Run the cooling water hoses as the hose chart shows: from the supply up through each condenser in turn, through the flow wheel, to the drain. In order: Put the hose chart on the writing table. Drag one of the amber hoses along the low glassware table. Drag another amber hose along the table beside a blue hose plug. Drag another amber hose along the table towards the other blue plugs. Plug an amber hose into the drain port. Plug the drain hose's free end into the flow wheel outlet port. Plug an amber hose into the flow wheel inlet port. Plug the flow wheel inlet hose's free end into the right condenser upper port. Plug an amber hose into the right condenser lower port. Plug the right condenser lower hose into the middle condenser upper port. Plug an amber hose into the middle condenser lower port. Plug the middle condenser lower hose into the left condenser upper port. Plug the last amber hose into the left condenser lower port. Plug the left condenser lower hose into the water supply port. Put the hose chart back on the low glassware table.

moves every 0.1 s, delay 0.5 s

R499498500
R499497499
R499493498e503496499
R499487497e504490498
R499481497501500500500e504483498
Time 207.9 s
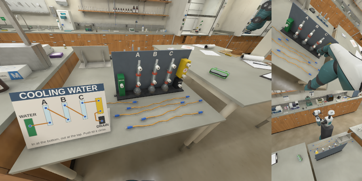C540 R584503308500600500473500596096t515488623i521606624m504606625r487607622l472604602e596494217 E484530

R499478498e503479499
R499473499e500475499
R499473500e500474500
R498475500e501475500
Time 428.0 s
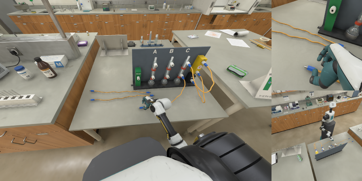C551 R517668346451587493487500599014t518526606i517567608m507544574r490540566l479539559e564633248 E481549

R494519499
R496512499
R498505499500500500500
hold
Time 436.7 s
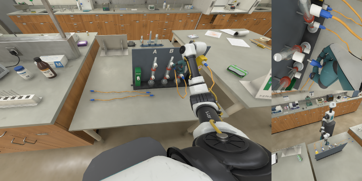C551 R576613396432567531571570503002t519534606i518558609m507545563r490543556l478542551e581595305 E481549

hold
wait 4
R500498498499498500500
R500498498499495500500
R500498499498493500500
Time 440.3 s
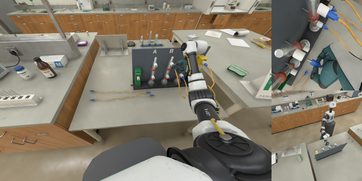C551 R576613396429568518570571510002t519534605i518558609m507545563r490543556l478542551e579592308 E481549

R499497503
R499498503
R498498504
R498497504
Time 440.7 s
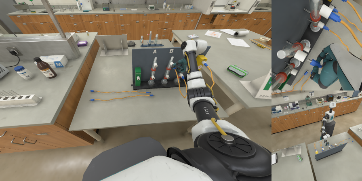C551 R576613397428568516570571510002t519534605i518558609m507545563r490543556l478542551e576590311 E481549

R497497505t500508497i503487492
R496497506501500499500t500510495i503486490
R496497506t501513494i504484488
R497497504t501515493i504482487
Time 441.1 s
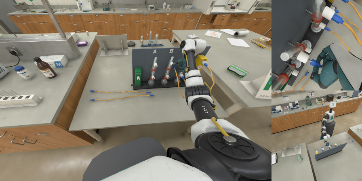C551 R576613400428568516570571510002t519534605i518558609m507545563r490543556l478542551e574589313 E481549

Rt502516492i504480486
Rt503518490i505479484
hold
Rt503517491
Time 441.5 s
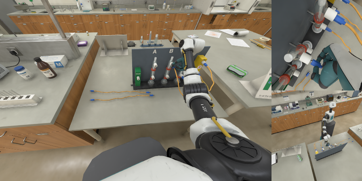C551 R575614402429568516570571510002t518534605i518558609m507545563r490543556l478542551e571587315 E481549

hold
hold
hold
R496496504
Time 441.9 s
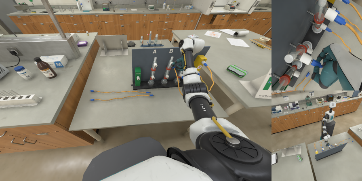C551 R575614402429568516570571510001t517535605i518558608m507545563r490543556l478542551e571587316 E481549

R496495506
R495495508
R494495509
R494495509t504518490i505479485
R495496508
hold
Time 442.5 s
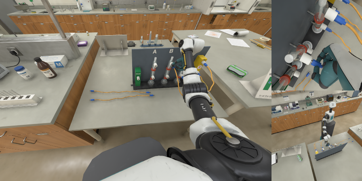C551 R575614402429568516570571509001t517535605i518558608m507545563r490543556l478542551e570586316 E481549

hold
R498496502
R499497499
R500498497
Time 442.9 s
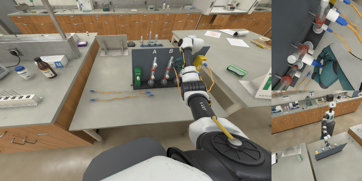C551 R575613404429568516570571509001t517535604i518558608m507545563r490543556l478542551e568585318 E481549

R500498497
R499498497
hold
Rt501516491i504481487
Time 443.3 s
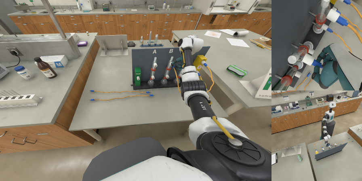C551 R575613403429568516570571510001t517535604i518558609m507545563r490543556l478542551e570586317 E481549

Rt500512494i503484490m500501499l500500499
Rt500507497i503488494r500501499
Ri502489494r500500499
Rt500509496i501487492
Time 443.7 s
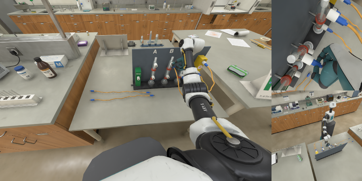C551 R576613402429568517570570510001t518535605i518558608m507545563r490543556l478542551e571587315 E481549

R500497498t499512494i498485490m500499500l501500501
Rt500514493i499483488r500500501
Rt500516491i496483487
Rt501518490i501480485
Rt502518489i504479485
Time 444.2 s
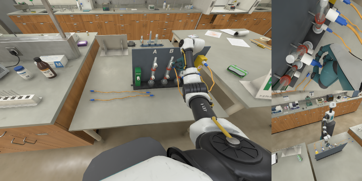C551 R576614402429568516570571510002t519535605i522558610m507546562r490544555l478542550e571587315 E481549

hold
Rt502517491i504481487
Rt500508497i501491495
Rt500499500i499500500
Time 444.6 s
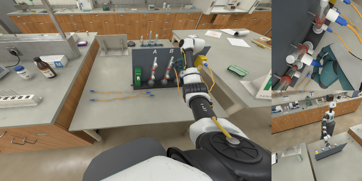C551 R576613402429568516570571510001t518535605i518558609m507545562r490543556l478542551e571587315 E481549

Rt500497501i500502500
Rt500495501i500504499
Rt499491500i499510498m500499504r500499502l500499501
Rt499490501m500499506r500498506l501498505
Rt499496500i499505499r500499504l500499504
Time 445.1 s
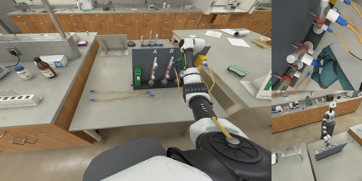C551 R576613402429568516570570511002t518535605i518559609m507545562r490543556l478542551e571587315 E481549

Rm499500506r500498506l501498504
R502493496t500503500i500499500m499500506r500499504l501498503
R507487492i500499500m500500506r500498503
R513479488t500501500r500500502l500500502
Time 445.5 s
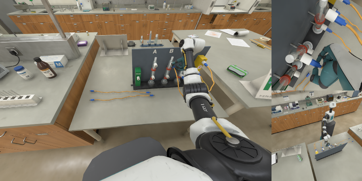C551 R576613402429568516570570510015t518526606i517568608m507544565r490542558l478541552e572587315 E481549

R516473484r500500502
R515469474
R511470464500500501500l500500501
R507473460l500500501
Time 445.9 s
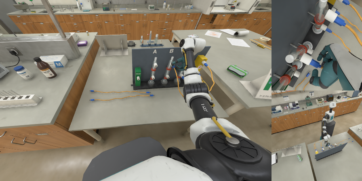C551 R577611400429568516570570510015t517526606i517568608m506544573r490540564l479538557e573587314 E481549

R504477461
R501482468
R500487477
R499492486
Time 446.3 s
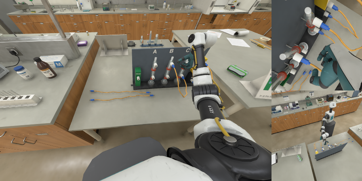C551 R584599389429568517570571510014t517526606i517568608m507544574r490540566l478539559e586586307 E481549

hold
hold
hold
hold
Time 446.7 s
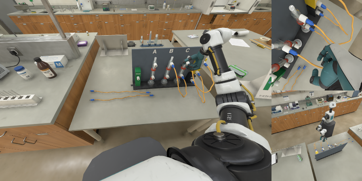C551 R584593379429568517570571510014t517526606i517568608m507544574r490540566l478539559e603579294 E481549

hold
hold
hold
hold
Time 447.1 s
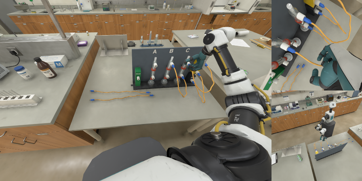C551 R584593377428568517570571510014t517526606i517568608m507544574r490540566l478539559e606577292 E481549

B500500502
B500500513
B500499531
R498499500 B500498548
B500497557
B499498558
B499498553
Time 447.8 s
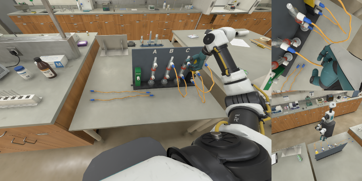C551 R584593377428568517570571510014t517526606i517568608m507544574r490540566l478539559e605577293 E481549

B500498540
B500499522
hold
hold
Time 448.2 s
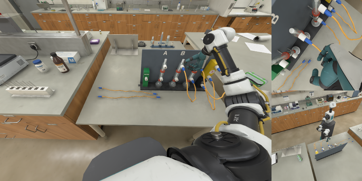C551 R584593377428568517570571510014t517526606i517568608m507544574r490540566l478539559e604577294 E481549

hold
hold
hold
R498499501501498498500
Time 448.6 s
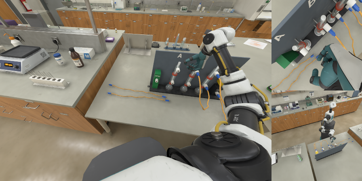C551 R584593377428568516570571510014t517526606i517568608m507544574r490540566l478539559e605577292 E481549

R496502502501496496500
R494515503502493494500
R493530504503491491500
R493542503504489489500
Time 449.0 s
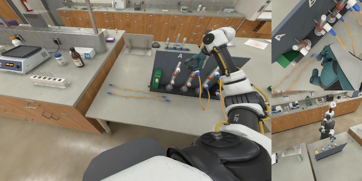C551 R584593377428568517570571510014t517526606i517568608m507544574r490540566l478539559e605577292 E481549

R493549501504487488500
R494550497503487488500
R494548494503486488500
R494545492503486489500
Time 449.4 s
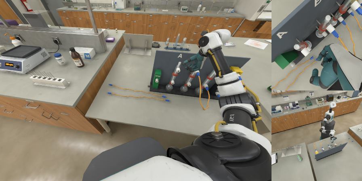C551 R583599379433573512574564519014t517526606i517568608m507544574r490540566l478539559e602583293 E481549

R494544491503486489500
R494541490503486488500
R495537490503485488500
R494534489502485488500
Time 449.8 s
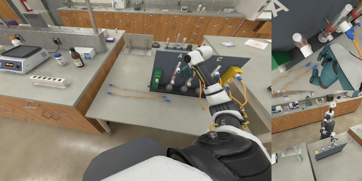C551 R581623377447584503578548539014t517526606i517568608m507544574r490540566l478539559e598595289 E481549

R494530490502486488500
R493527491502486488500
R493523492502486488500
R493520492501487487500
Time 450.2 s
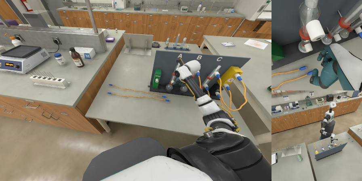C551 R580639374460591497576535555014t517526606i517568608m507544574r490540566l478539559e594606283 E481549

R493516494500487487500
R492514495500487487500
R492512496500487486500
R493509496499488486500
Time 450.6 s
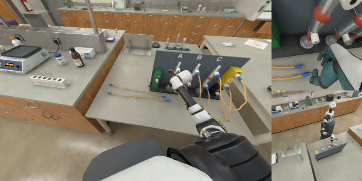C551 R578653370479598492566520573014t517526606i517568608m507544574r490540566l478539559e587615277 E481549

R493507496499488486500
R492505496498488486500
R492505496498488485500
R492504497498489485500
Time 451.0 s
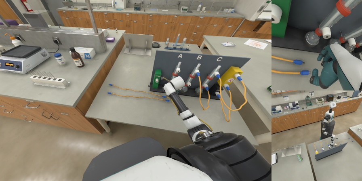C551 R576658368498599490555509583014t517526606i517568608m507544574r490540566l478539559e578622274 E481549

R493504496497489485500
R493502496497489485500
R493503496496489485500
R493504496496491487500
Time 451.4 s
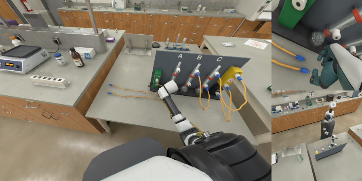C551 R575661367520597489541502591014t517526606i517568608m507544574r490540566l478539559e569627272 E481549

R494505497497492489500
R497508497498494492500
R499510497498496494500
R500506498
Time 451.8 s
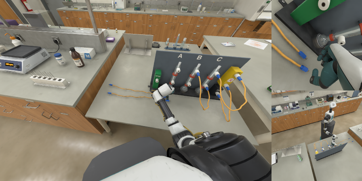C551 R573663366545589490524499597014t517526606i517568608m507544574r490540566l478539559e560631269 E481549

R500501499
hold
hold
hold
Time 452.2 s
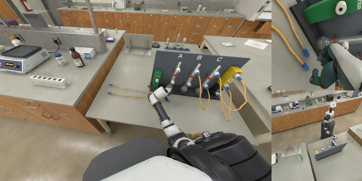C551 R572666365554583491517500599014t517526606i517568608m507544574r490540566l478539559e556632267 E481549

hold
hold
R499498500
hold
R499499500
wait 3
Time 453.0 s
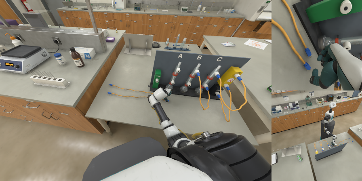C551 R572667365555583491517500599014t517526606i517568608m507544574r490540566l478539559e556632267 E481549

R502504500
R504511499
R506517499
R506518499
R506514499
R504509498
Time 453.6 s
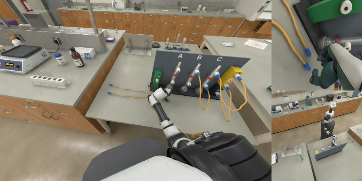C551 R572667365555583491517500599014t517526606i517568608m507544574r490540566l478539559e556632267 E481549

R502504496
R500500493
R498498492
R498498493
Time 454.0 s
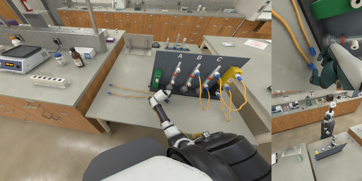C551 R575676365555583490517500599014t517526606i517568608m507544574r490540566l478539559e557632267 E481549

R499495497
R500492501
hold
R499496501
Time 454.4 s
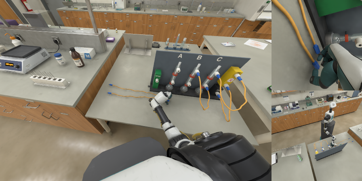C551 R576677363555583491517500599014t517526606i517568608m507544574r490540566l478539559e558632265 E481549

R499498500
hold
hold
R500503502
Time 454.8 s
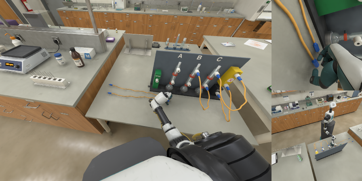C551 R576675362555583491517500599014t517526606i517568608m507544574r490540566l478539559e558632264 E481549

R500508504
R500509504500501500500
R500506502
R499504500
hold
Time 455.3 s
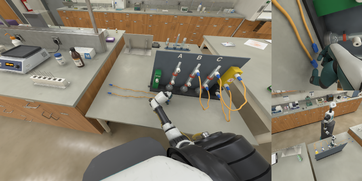C551 R576676363555583491517500599014t517526606i517568608m507544574r490540566l478539559e558632265 E481549

hold
hold
Rt500502500i500498500
Rt500505500i500495500
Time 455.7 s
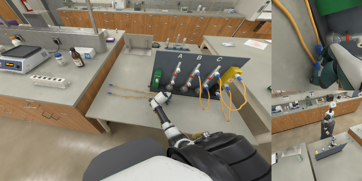C551 R576678365555583491518499598014t517526606i517567607m507544574r490540566l478539559e557632267 E481549

hold
Ri500495500
Ri500495500
Rt500501500i500495500
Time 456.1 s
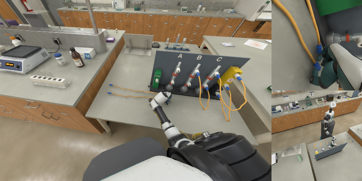C551 R576678365555583491518499598014t517527606i517567607m507544574r490540566l478539559e557632267 E481549

Rt500497500i500498500
Rt501503498i501496498m500500499r500500499
Rt502512494i502489493m500500497r500500497l501501498
Rt503520490i504483489
